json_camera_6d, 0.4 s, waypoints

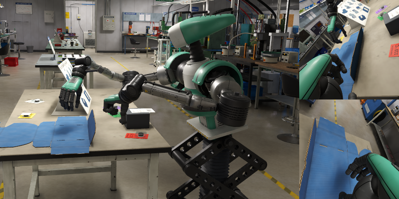R -345 33 1675, -7 97 22, -30 19 -94, 39, tips 15 20 124, 21 74 125, 4 74 125, -12 75 122, -28 77 109. L -129 78 1412, -19 89 41, 58 44 -69, 29, tips 16 -16 107, 16 -77 107, 6 -44 74, -10 -40 66, -22 -39 60. Base. Camera 494, 3 -98 -20
{"right": {"position": [-0.345, 0.033, 1.675], "rotation": [0.952, 0.132, -0.276, -0.298, 0.191, -0.935], "gripper": 0.039, "thumb": [0.015, 0.020, 0.124], "index": [0.021, 0.074, 0.125], "middle": [0.004, 0.074, 0.125], "ring": [-0.012, 0.075, 0.122], "little": [-0.028, 0.077, 0.109]}, "left": {"position": [-0.129, 0.078, 1.412], "rotation": [0.793, -0.103, 0.601, 0.578, 0.438, -0.688], "gripper": 0.029, "thumb": [0.016, -0.016, 0.107], "index": [0.016, -0.077, 0.107], "middle": [0.006, -0.044, 0.074], "ring": [-0.010, -0.040, 0.066], "little": [-0.022, -0.039, 0.060]}, "base": [0.000, 0.000, 0.000]}

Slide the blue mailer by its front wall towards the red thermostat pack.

{"right": {"position": [-0.302, 0.019, 1.686], "rotation": [0.732, 0.166, -0.661, -0.676, 0.053, -0.735], "gripper": 0.039, "thumb": [0.015, 0.019, 0.124], "index": [0.021, 0.073, 0.125], "middle": [0.004, 0.074, 0.125], "ring": [-0.012, 0.074, 0.122], "little": [-0.028, 0.076, 0.109]}, "left": {"position": [-0.129, 0.079, 1.412], "rotation": [0.793, -0.103, 0.601, 0.579, 0.437, -0.688], "gripper": 0.028, "thumb": [0.016, -0.016, 0.107], "index": [0.016, -0.077, 0.107], "middle": [0.006, -0.043, 0.074], "ring": [-0.010, -0.040, 0.065], "little": [-0.021, -0.039, 0.060]}, "base": [0.000, 0.000, 0.000]}
